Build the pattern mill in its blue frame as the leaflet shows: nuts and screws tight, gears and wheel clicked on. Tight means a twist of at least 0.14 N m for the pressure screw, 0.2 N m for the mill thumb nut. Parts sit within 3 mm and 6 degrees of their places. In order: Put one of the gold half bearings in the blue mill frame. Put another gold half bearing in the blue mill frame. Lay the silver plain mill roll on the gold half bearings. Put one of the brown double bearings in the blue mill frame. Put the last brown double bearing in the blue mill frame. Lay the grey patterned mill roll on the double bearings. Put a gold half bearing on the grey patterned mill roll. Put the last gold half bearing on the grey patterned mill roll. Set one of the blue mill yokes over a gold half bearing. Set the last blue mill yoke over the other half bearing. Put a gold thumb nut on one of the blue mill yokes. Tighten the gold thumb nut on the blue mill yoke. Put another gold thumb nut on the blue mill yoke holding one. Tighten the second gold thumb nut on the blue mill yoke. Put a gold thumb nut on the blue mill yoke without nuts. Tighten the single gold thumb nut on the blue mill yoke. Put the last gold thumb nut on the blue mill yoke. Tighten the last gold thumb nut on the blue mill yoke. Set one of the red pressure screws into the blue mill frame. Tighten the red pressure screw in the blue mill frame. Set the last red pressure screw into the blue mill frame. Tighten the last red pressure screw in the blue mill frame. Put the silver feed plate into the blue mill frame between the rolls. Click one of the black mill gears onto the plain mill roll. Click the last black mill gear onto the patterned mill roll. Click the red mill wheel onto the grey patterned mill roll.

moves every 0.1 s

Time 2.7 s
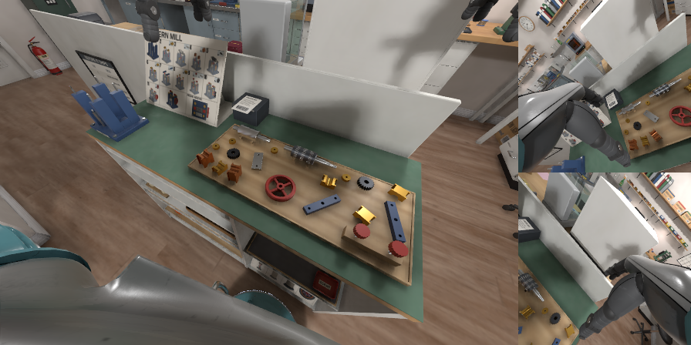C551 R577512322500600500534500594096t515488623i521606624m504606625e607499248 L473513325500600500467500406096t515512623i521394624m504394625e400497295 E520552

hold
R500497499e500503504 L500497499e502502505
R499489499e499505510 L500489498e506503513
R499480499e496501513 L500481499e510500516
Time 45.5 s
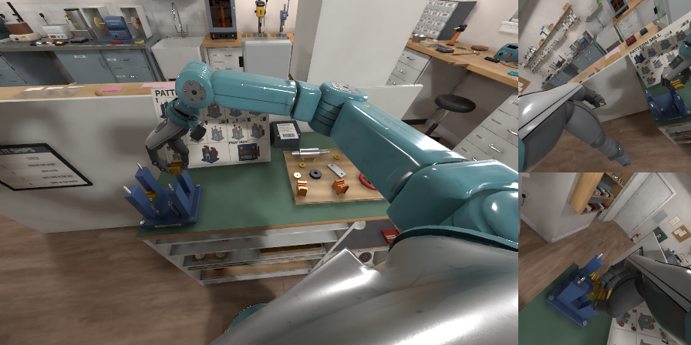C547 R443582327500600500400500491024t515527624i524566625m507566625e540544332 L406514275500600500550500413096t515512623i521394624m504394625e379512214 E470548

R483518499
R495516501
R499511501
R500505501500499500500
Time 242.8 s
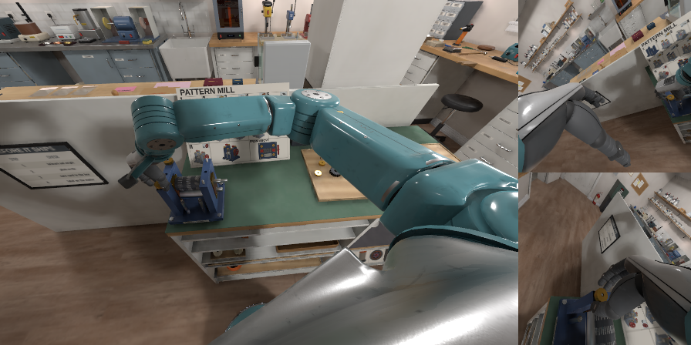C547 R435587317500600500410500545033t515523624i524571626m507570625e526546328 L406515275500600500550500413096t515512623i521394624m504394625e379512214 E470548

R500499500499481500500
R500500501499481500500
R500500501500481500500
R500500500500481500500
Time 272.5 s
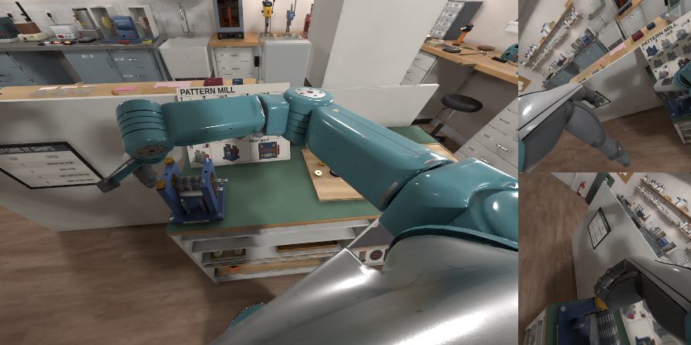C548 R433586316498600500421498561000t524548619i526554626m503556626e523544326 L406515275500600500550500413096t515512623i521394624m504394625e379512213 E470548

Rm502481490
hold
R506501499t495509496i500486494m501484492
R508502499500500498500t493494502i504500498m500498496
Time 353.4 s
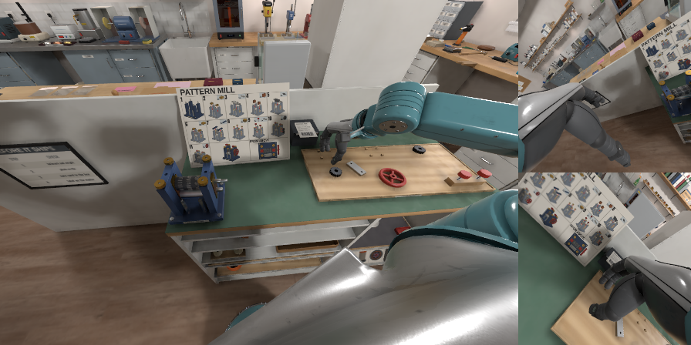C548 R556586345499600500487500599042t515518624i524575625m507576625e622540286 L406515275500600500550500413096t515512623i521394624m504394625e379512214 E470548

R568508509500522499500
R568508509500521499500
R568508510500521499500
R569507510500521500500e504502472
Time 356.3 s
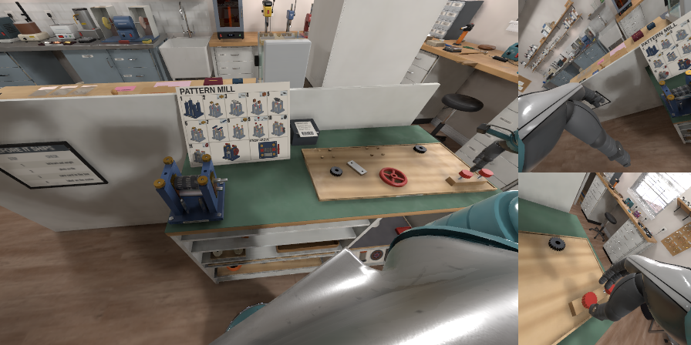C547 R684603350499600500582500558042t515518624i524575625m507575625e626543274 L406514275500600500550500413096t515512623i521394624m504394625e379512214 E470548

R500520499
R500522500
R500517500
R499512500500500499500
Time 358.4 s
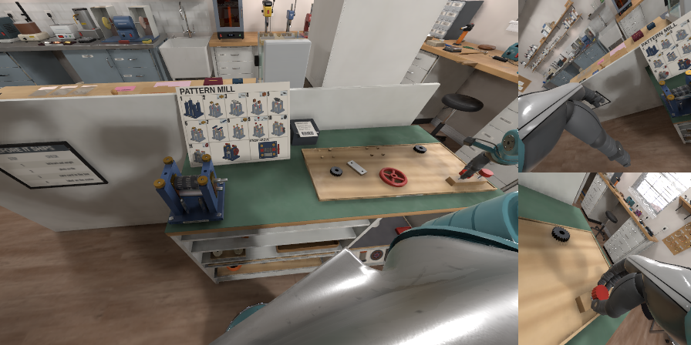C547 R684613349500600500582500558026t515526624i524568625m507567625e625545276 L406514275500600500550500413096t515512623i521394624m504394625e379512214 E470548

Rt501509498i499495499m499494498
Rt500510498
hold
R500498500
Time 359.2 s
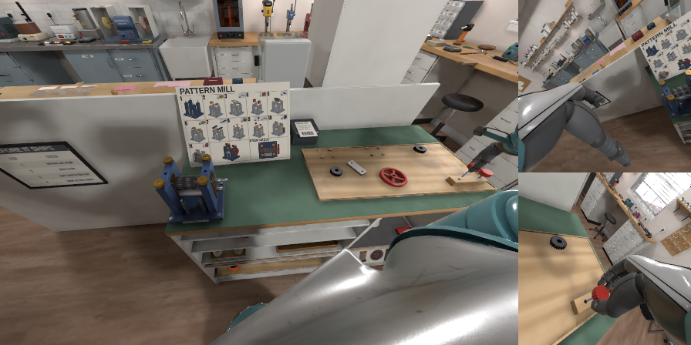C548 R682601349500600500582500558026t515526624i523567625m506567625e626542273 L406514275500600500550500413096t515512623i521394624m504394625e379512214 E470548

R472452497t500511497m500494498
R453462496500498500500t500513497i500495499m500493498e504489468
R440476495500490500500t501514496i499494498e503495466
R434487495500482501500t501515496i499493498m500492497
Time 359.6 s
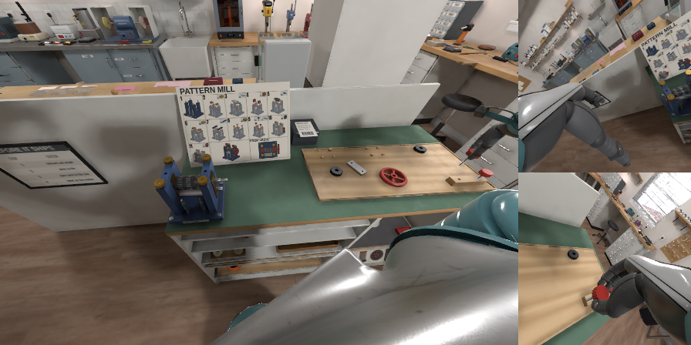C547 R663587347501600500576499565025t515527624i523567625m506567625e628537261 L406514275500600500550500413096t515512623i521394624m504394625e379512214 E470548

R431493494499477501500
R430495494499475501500
R431495494499475501500e499501482
R431495494499475502500e499502487
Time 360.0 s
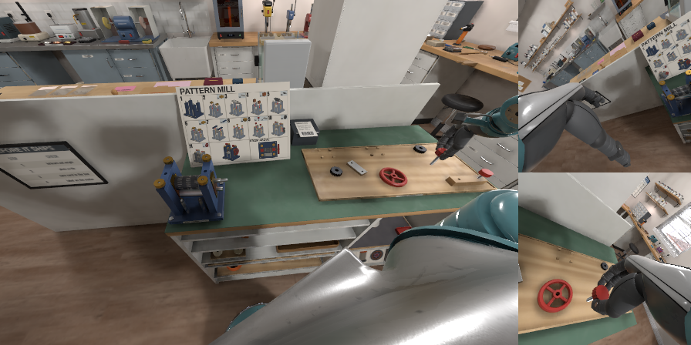C547 R634584345502600500550499587025t515527624i523567625m506567625e628536251 L406514275500600500550500413096t515512623i521394624m504394625e379512214 E470548

R430494494500475502500e499501492
R430494494500476501500e500500496
R430494494499476501500e501501503
R431495495499475501500e501501510
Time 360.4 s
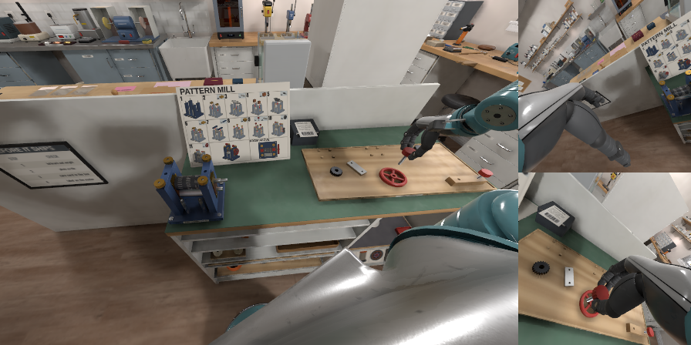C547 R606581343502600501517499598025t515527624i523567625m506567625e628537250 L406514275500600500550500413096t515512623i521394624m504394625e379512214 E470548

R430495495499475502500e501500516
R430494495499475502500e501500522
R430493494500475501500e501502527
R431494494500475501500
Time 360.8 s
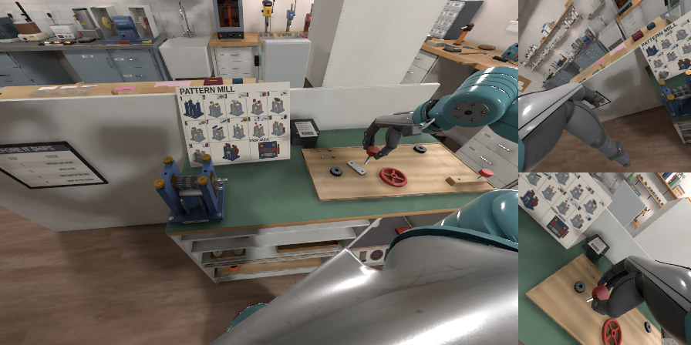C547 R577579340501600501482499598025t515527624i523567625m506567625e628536258 L406514275500600500550500413096t515512623i521394624m504394625e379512214 E470548

R431494494499476501500
R431494494499476501500
R432493494500476501500t500512497i499495499m500493498
R432493494500476501500t500513497i499494499
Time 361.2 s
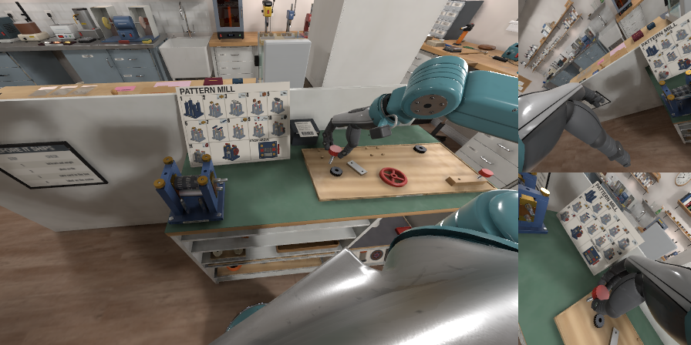C547 R549576338501600501449500586025t515527624i523567625m506567625e625536278 L406514275500600500550500413096t515512623i521394624m504394625e379512214 E470548

R432494494500476501500t501514496m500492497
R432494495499476501500t500512497m500493497
R432493495500476501500t501513496m500492497
R433493494500476500500t501514496i499493498e454501557
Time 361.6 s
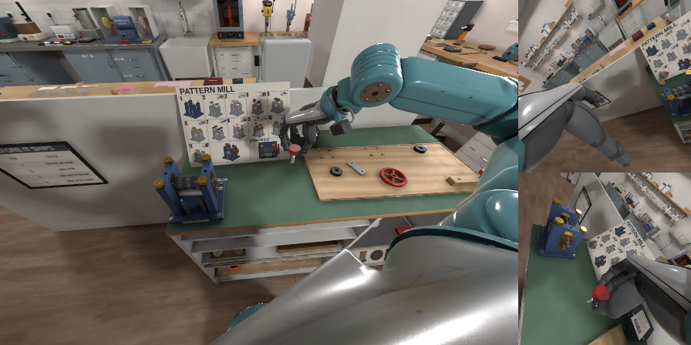C548 R520573335500600500423500563025t515527624i523567625m506567625e612537304 L406514275500600500550500413096t515512623i521394624m504394625e379512214 E470548

R433493494500476500500e450498551
R432492494500476501500
R432494494500476501500
R432494494500476501500
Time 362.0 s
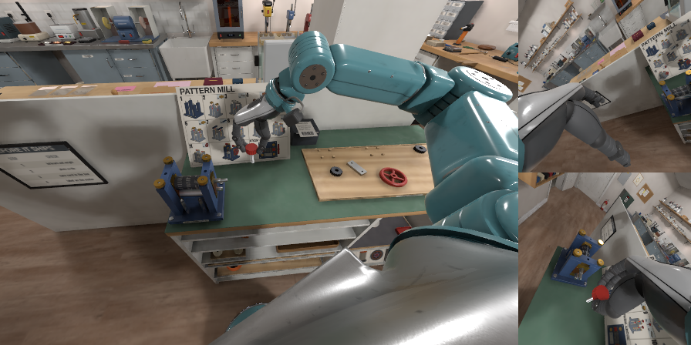C547 R492570333501600500406501533025t515527624i523567625m506567625e589536323 L406514275500600500550500413096t515512623i521394624m504394625e379512214 E470548

R432495494500476501500
R433496494500476501500e435499520
R439498495501478501500e438500513
R446499496501481501500e446500506
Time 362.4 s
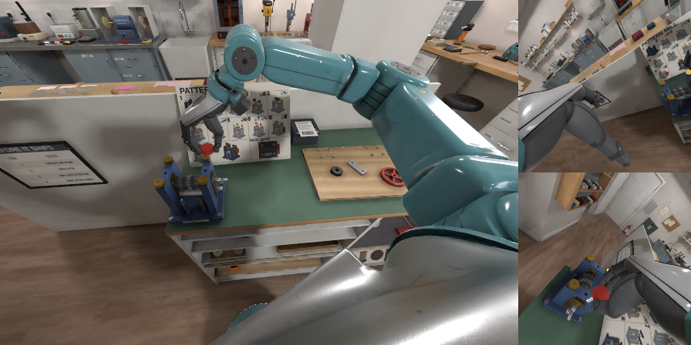C548 R465568330501600500400501500025t515527624i523567625m506567625e562536332 L406513275500600500550500413096t515512623i521394624m504394625e379512214 E470548

R460500497500486501500
R473500498500491501500
R481501499500495501500
R480500499500497501500
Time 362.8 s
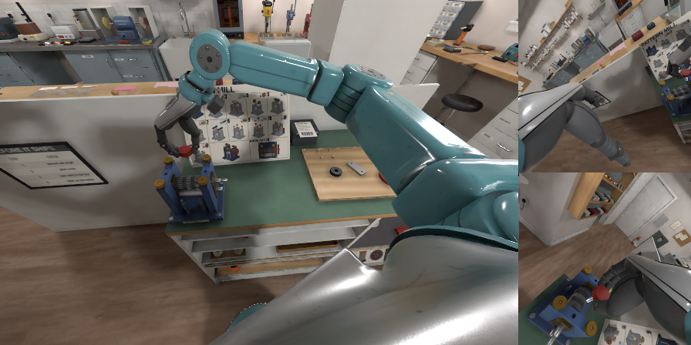C548 R453569330500600500401500488025t515527624i523567625m506567625e547537333 L406514275500600500550500413096t515512623i521394624m504394625e379512214 E470548

R467502497t500510498i500496499m500494498
R453504496
R457507496501500500500
R471510497t501513497i499495499m500493498
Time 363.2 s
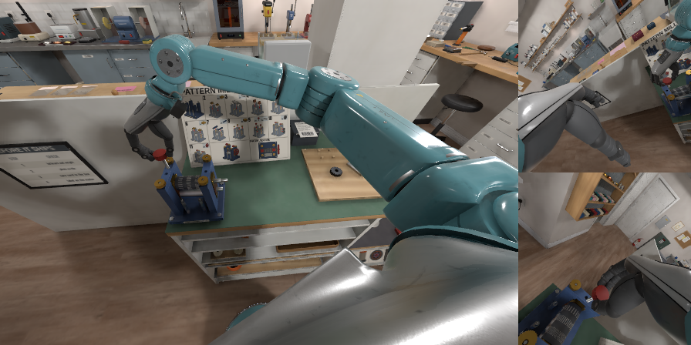C547 R437572328500600500401500486026t515526624i524567625m506567625e532537330 L406514275500600500550500413096t515512623i521394624m504394625e379512214 E470548

R486510499t501514496i499494498
R494509500t501515496m500492497
hold
Rt501509498i499496499m500494498
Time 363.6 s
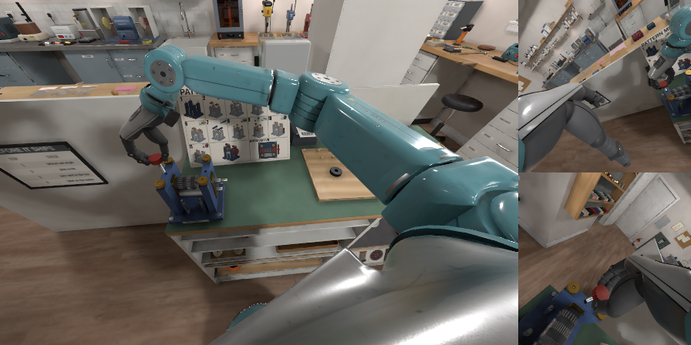C547 R434575328500600500401500487025t515527624i524567625m507567625e528539329 L406514275500600500550500413096t515512623i521394624m504394625e379512214 E470548

R500500500
Rt501510498
hold
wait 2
R501501500
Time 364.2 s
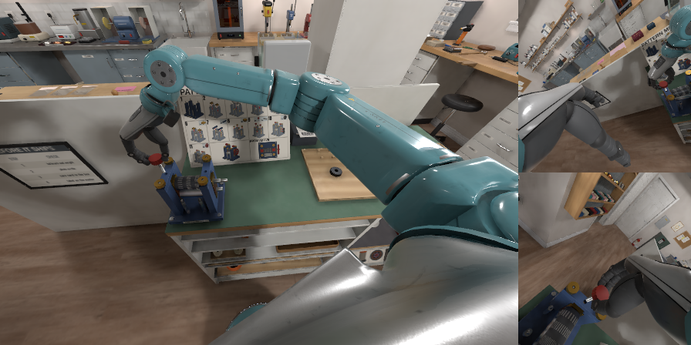C547 R434575328500600500401500487026t515526624i524567625m507567625e528539329 L406514275500600500550500413096t515512623i521394624m504394625e379512214 E470548

R502502500
R501504500
R501505500e502500501
R500506500e501499501
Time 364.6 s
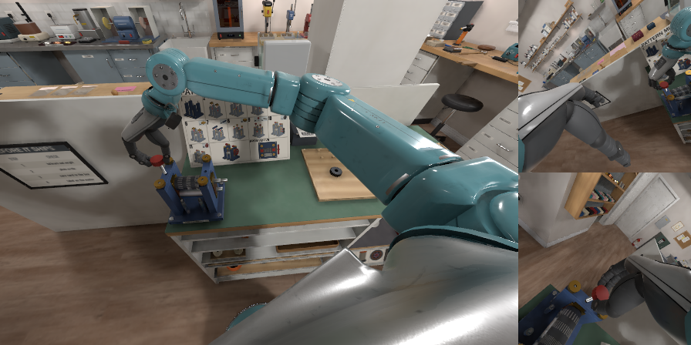C547 R434576328500600500401500487026t515526624i524567625m507567625e529539329 L406514275500600500550500413096t515512623i521394624m504394625e379512214 E470548

R500505501
R500505501
R500506500
R500506500
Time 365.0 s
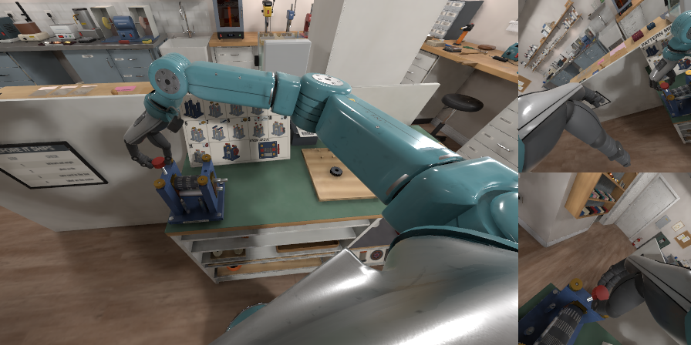C547 R434578328500600500401500487026t515526624i524567625m507567625e529540329 L406514275500600500550500413096t515512623i521394624m504394625e379512214 E470548

R500506500
R500506500
R500506499
R500505500
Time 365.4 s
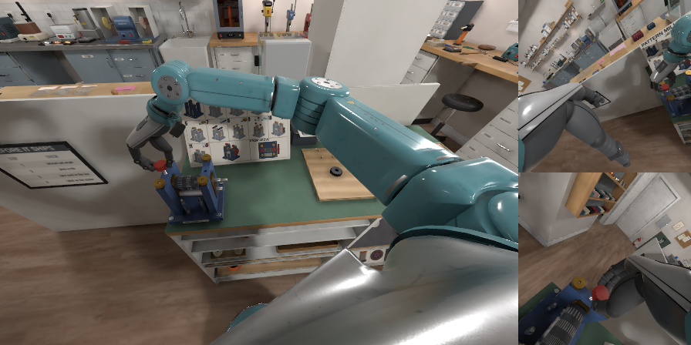C547 R434580328500600500401500487026t515526624i524567625m507566625e529541329 L406514275500600500550500413096t515512623i521394624m504394625e379512214 E470548

R500500500t501512497i499495499
Rt501513497m499494498
hold
hold
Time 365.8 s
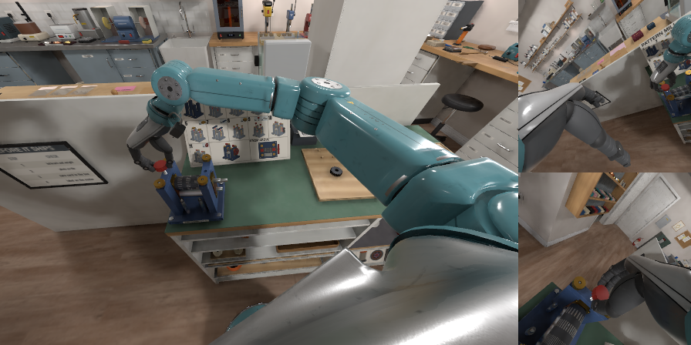C547 R434580328500600500401500487026t515526624i523567625m506566625e529541329 L406514275500600500550500413096t515512623i521394624m504394625e379512214 E470548

R500500501
hold
Rt500510498i500496499m500495498
Rt500504499i500498499m500498499
Rt500499500i500501500m500501500
Rt500499500m500501500
Rt500498500i500502500m500502500
Rt500498500i500502500m500502500
Rt500497500i500503500m500503500
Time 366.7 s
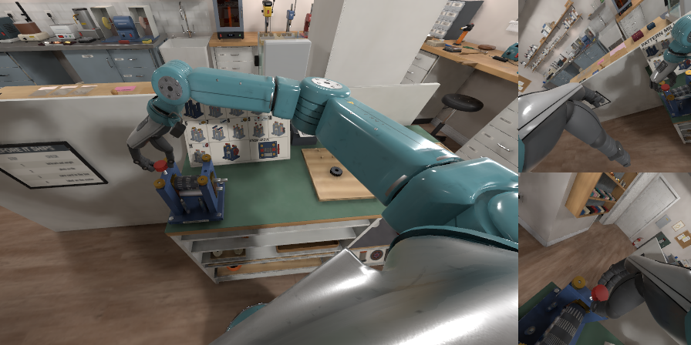C547 R435580328500600500401500487031t515523624i524570625m506569625e529541329 L406514275500600500550500413096t515512623i521394624m504394625e379512214 E470548

Rm500503500
hold
hold
R499500498m500501500
R493500488i500501500
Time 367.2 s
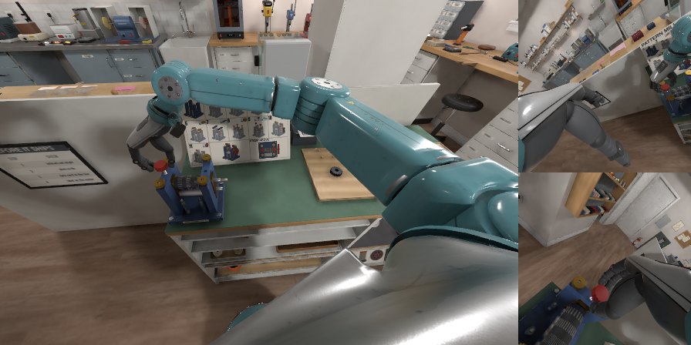C547 R434580328500600500401500487035t515522624i524571625m506572625e529541329 L406514275500600500550500413096t515512623i521394624m504394625e379512214 E470548

R489500478
R506500479
R526500489
R523501510
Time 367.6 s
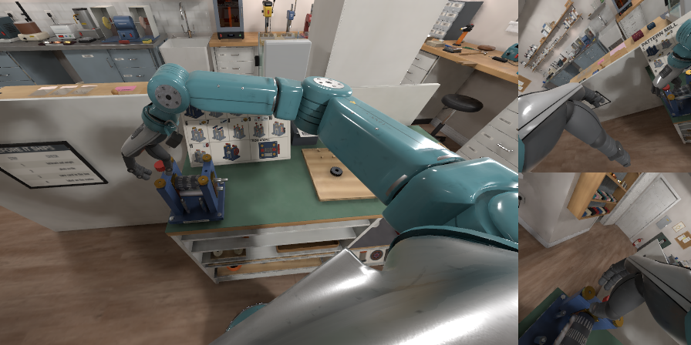C547 R437580321500600501401500487037t516521624i524572625m506572625e532541330 L406514275500600500550500413096t515512623i521394624m504394625e379512214 E470548

R504500529
R495501540
R497502545m498493499
R489502526i499496500m499493499
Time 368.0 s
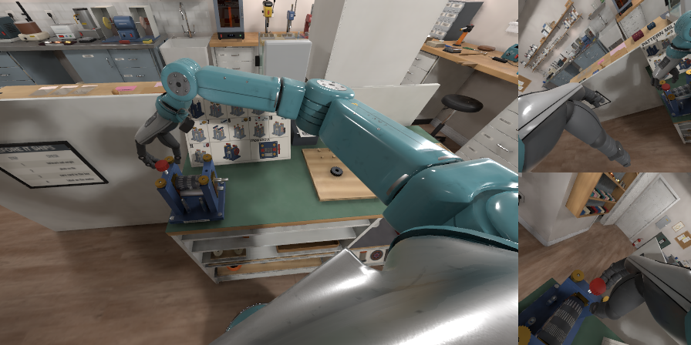C547 R438580334500600500401500486040t516521624i525578626m506574626e532542330 L406514275500600500550500413096t515512623i521394624m504394625e380512214 E470548

R474501499500501500500i499493500m500498500e471494491
R476500469i499498500
R494499454m500501500
R520499462t503502500i500501500m500501500
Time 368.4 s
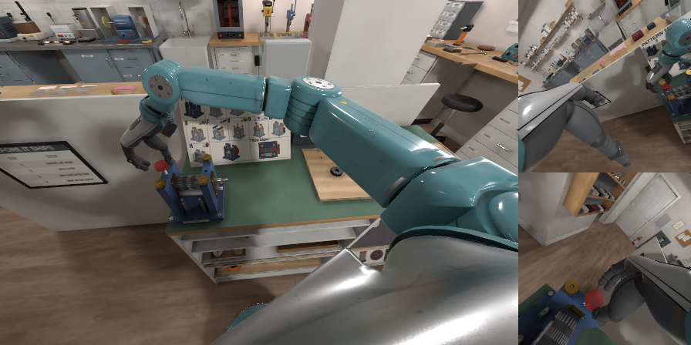C548 R431580326500600501401500487044t506512624i523572625m506572625e526540328 L406514275500600500550500413096t515512623i521394624m504394625e380512214 E470548

R532499477t511510500
R522501507t504505500
R503502528t501501500
R496502540t499500500
